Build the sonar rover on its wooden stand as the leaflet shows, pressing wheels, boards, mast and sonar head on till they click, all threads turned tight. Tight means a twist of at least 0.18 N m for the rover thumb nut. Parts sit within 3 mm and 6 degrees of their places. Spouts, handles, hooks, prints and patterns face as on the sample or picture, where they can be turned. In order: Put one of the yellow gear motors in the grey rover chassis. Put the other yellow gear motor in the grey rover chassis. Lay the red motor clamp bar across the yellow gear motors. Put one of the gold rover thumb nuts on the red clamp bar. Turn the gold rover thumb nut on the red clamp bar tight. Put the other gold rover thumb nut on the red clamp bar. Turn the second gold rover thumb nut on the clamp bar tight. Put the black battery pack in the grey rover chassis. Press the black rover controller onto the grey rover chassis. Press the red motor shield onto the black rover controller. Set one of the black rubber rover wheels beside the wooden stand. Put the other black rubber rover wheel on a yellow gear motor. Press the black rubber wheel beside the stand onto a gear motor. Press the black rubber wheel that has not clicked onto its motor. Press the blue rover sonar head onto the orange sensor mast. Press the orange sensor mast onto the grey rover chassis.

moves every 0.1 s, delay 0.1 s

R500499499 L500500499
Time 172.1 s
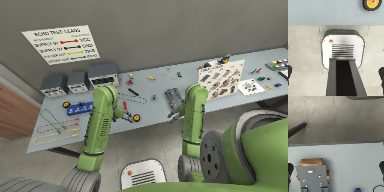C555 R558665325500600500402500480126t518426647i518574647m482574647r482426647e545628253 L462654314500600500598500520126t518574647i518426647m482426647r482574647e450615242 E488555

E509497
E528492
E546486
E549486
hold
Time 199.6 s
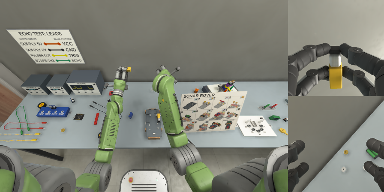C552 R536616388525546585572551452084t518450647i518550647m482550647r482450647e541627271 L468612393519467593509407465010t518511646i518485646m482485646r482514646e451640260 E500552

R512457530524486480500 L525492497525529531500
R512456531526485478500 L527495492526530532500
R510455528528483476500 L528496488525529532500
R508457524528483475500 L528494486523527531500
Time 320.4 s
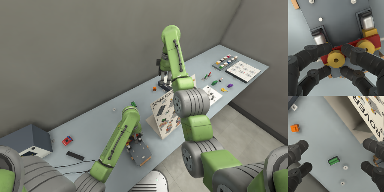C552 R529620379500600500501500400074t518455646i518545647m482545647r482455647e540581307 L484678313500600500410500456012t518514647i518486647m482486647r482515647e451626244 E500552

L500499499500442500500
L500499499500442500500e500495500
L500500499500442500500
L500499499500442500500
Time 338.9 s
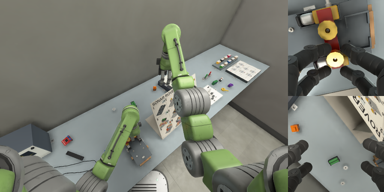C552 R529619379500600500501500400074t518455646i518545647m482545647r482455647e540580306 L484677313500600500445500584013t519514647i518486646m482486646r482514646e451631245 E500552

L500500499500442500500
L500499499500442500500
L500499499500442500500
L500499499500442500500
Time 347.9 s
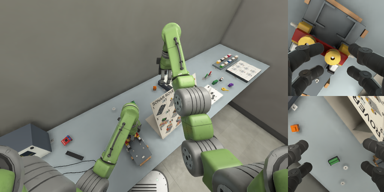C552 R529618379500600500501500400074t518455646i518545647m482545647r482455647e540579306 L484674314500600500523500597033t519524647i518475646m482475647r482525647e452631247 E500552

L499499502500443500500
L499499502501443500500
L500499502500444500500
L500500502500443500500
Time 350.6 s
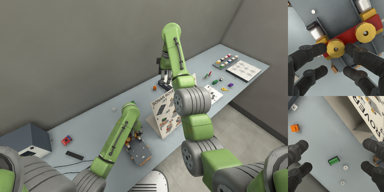C552 R530618379500600500501500400074t518455646i518545647m482545647r482455647e540579306 L484677317500600501400500494022t519518647i518480647m482482647r482517647e452623246 E500552

Lm500505500r500494500
Lm500505500r500494500
Li500500499m500505500r500494500
Lm500505500r500494499
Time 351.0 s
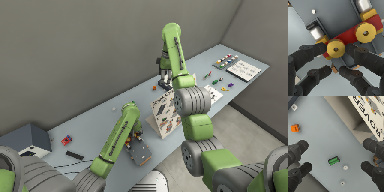C552 R529618379500600500501500400074t518455646i518545647m482545647r482455647e540579306 L484677317500600501400500494023t519519647i518479647m482487647r482511647e452623246 E500552

Lm500505500r500494499
Lm500505500
Lm500505500
Lt500493498i500510497m500509496r500491496
Lt500481492i500528488m500526484r500474484
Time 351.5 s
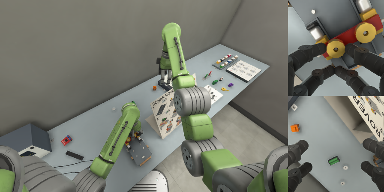C552 R529618379500600500501500400074t518455646i518545647m482545647r482455647e540579306 L484677317500600501400500494023t519519646i518479647m482492647r482506647e452623246 E500552

Lt500471484i500541476m500538470r500462470
Lt500469482i500543473m500540468r500460467
Lt500469482m500540468r500460467
Lr500460468
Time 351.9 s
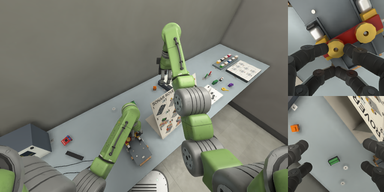C552 R529618379500600500501500400074t518455646i518545647m482545647r482455647e540579306 L484677317500600501400500494017t519516645i518482646m482495645r482504645e452623246 E500552

L500500499i500543473
L500500499500501500500
Re500499501 L501500499499506500500e501505503
L502500499500513500500
L503500499500516500500
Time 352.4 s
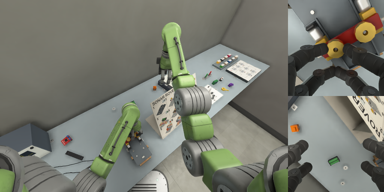C552 R530617379500600500501500400074t518455646i518545647m482545647r482455647e540578306 L484676317500600500400500502017t519516645i518482646m482495645r482504645e452623247 E500552

L503500498500517500500
L503500498500517500500
L503500498500518500500
L503500498500518500500
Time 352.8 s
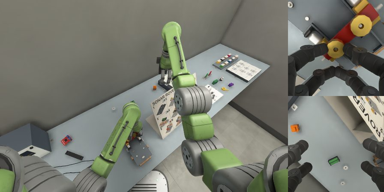C552 R530617379500600500501500400074t518455646i518545647m482545647r482455647e540578306 L486676317500600500403500526018t520516645i518482646m482495645r482504645e452624247 E500552

L502500498500516500500
L501500498500510500500
hold
hold
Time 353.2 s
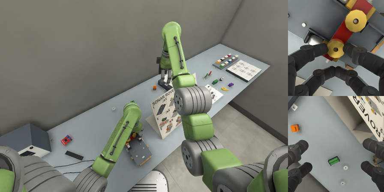C552 R529617379500600500501500400074t518455646i518545647m482545647r482455647e540578306 L486676316500600500408500540018t520516645i518482646m482495645r482504645e452625247 E500552

L501500498500508501500
L502500498500515501500
L502500497500518500500
L502500497500516500500t498470483i501543472
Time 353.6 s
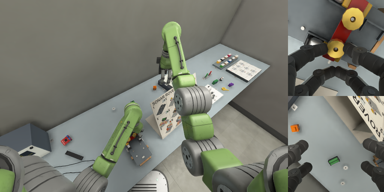C552 R529617379500600500501500400074t518455646i518545647m482545647r482455647e540578306 L487677316500600500415500553018t520516645i518482646m482495645r482504645e452625248 E500552

L502500498501511500500i501543472
Li501541473
Li501540474
Li501540474
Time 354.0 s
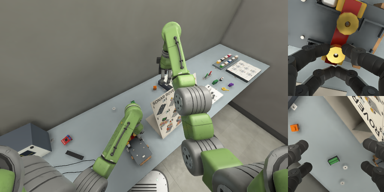C552 R530617380501600500501500400074t518455646i518545647m482545647r482455647e540578307 L487677316499600500421499561013t519514644i518485645m482495645r482504645e453626248 E500552

L502499502t499479489i501532482m500532478r500468478
Lt500492497i500512495m500512494r500488494
Lt500501500i500500501m500499500r500500501
Lt500501500i500499500r500501500
Lt500501500i500499500m500499500r500501500
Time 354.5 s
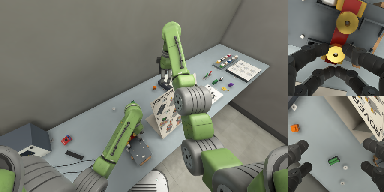C552 R530617380500600500501500400074t518455646i518545647m482545647r482455647e540578307 L487677316499600500421499561016t519515645i518483645m482493646r482505646e453626248 E500552

Lt500501499i500499499m500499499r500502499
Lt499505500i500496500m500494500r500507500
Lt499510500i500491500m500485500r500516500
Lt499511501i500491501r500516501
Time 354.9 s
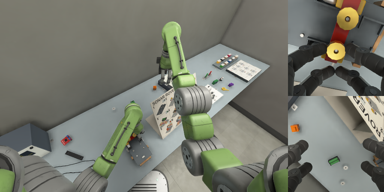C552 R530617379500600500501500400074t518455646i518545647m482545647r482455647e540578306 L487677316500600500421500561026t519521645i518479646m482489646r482510646e453626247 E500552

Lt499506502i500496501m500490501
Lt500499501i500501500
Lt500496500i500503500m500498500r500503500
Lt500496500
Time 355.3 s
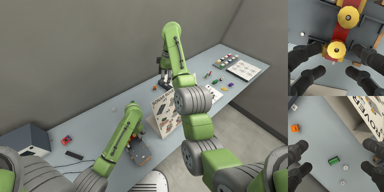C552 R529617379500600500501500400074t518455646i518545647m482545647r482455647e540578306 L487677316500600500421499561038t518527647i518474646m482477647r482523646e452626247 E500552

L500500499m500499500r500501500
hold
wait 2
L500496499e500493501
L500492499e500491501
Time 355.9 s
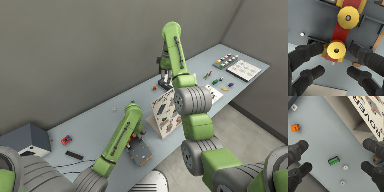C552 R529617379500600500501500400074t518455646i518545647m482545647r482455647e540578306 L487677316500600500421499561033t518524647i518475646m482476647r482524646e452626247 E500552

L500490499e501494502
L500493499
L501497500500501499500
L502502500499502500500
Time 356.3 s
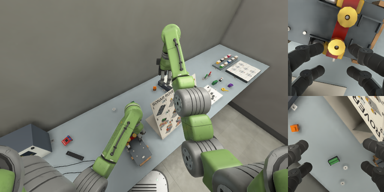C552 R529619379500600500501500400074t518455646i518545647m482545647r482455647e540579306 L487675316500600501421500561033t518524647i518475646m482476647r482524646e452625248 E500552

L502505500
L501507500
hold
hold
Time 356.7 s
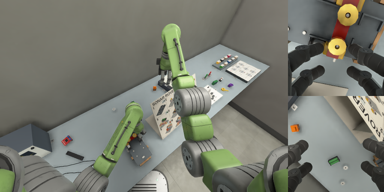C552 R529619379500600500501500400074t518455646i518545647m482545647r482455647e540579306 L488678316500600499422500562033t518524647i518475646m482476647r482524646e453626248 E500552

hold
L499500498
L498500498
hold
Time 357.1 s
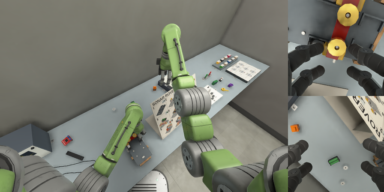C552 R529619379500600500501500400074t518455646i518545647m482545647r482455647e540579306 L487678316500600500422500562033t518524647i518475646m482476647r482524646e453626248 E500552

hold
L500499499
hold
Lt500497500i500502500m500503500r500498500
Lt500495500i500504500m500505500r500495500
Lt500495500i500504500m500505500
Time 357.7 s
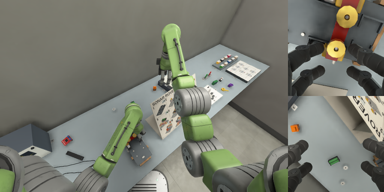C552 R529619379500600500501500400074t518455646i518545647m482545647r482455647e540579306 L487678316500600500422500562029t518522647i518477646m482478647r482523646e453626248 E500552

Lt500495500i500504500m500505500r500495500
Lt500495500i500504500m500505500r500495500
Lt500500499i500504500m500505500r500495500
Lt500501499i500499500m500505500r500495500
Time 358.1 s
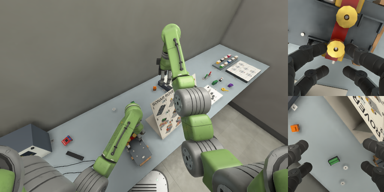C552 R529619379500600500501500400074t518455646i518545647m482545647r482455647e540579306 L487678316500600500422500562023t518519647i518480647m482484647r482517646e453626248 E500552

Li500499500m500505500r500495500
Lm500505500r500495500
Lm500505500r500495500
Lt500501500m500505500r500495500
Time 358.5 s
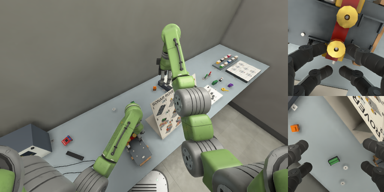C552 R529619379500600500501500400074t518455646i518545647m482545647r482455647e540579306 L487678316500600500422500562025t518520646i518479647m482489647r482511647e453626248 E500552

Lm500505500r500495500
Lm500505500r500495500
Lt500494498i500509497m500508496r500492496
Lt500481493i500527488m500525485r500476486
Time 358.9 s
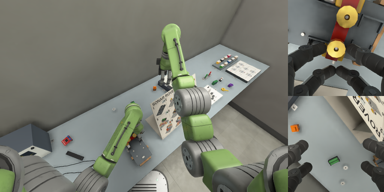C552 R529619379500600500501500400074t518455646i518545647m482545647r482455647e540579306 L487678316500600500422500562026t518521646i518479647m482493647r482507647e453626248 E500552

Lt500500501i500499500m500502500r500497500
Lt500490496i500516494m500518491r500483492
Lt500478489i500532483m500533478r500468478
Lt500469483i500543473m500543465r500458466
Lt500471484
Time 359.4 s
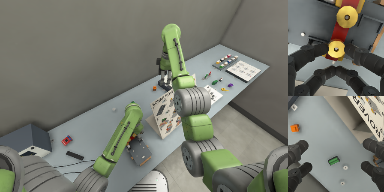C552 R529619379500600500501500400074t518455646i518545647m482545647r482455647e540579306 L487678316500600500422500562019t518518645i518483645m482495646r482505646e453626248 E500552

Lt500477488i500537477m500540469r500461470
L499503500t500477487i500538476m500541467r500460468
L499504499500501500500t500476486i500538475m500542466r500459467
L500504499500505499500
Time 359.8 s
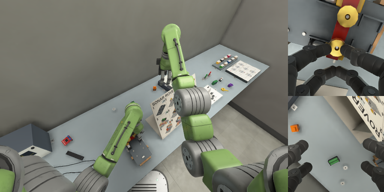C552 R529619379500600500501500400074t518455646i518545647m482545647r482455647e540579307 L487677316500600500422500563011t518513643i518486644m482496646r482505646e453626249 E500552

L500504498500510500500
L501504498500514500500
L501504497500515500500
L500504497500515500500
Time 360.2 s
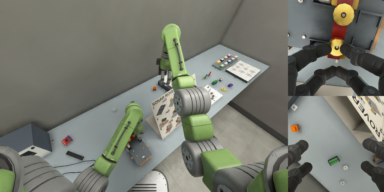C552 R529619379500600500501500400074t518455646i518545647m482545647r482455647e540579307 L488677316500600499431500573010t520512643i518486644m482496646r482505646e453626249 E500552

L500504497501514500500
L500504497500510500500
L499505498
hold
